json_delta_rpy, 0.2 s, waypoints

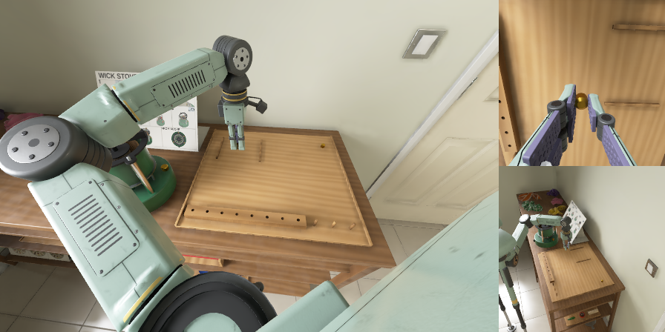R 640 -216 151, 0 -1 -100, 84 -53 0, 15. Base. Head -28 46. Camera 227 -38 506, 61 -33 -72, -47 -88 0

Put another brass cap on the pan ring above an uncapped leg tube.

{"arm": {"position": {"x": 32.6, "y": 50.7, "z": 19.0}, "rotation": {"roll": 0.2, "pitch": 0.0, "yaw": -0.1}, "grip": 0.07}, "base": {"forward": -0.2, "left": 0.1, "turn_left": 0.0}}
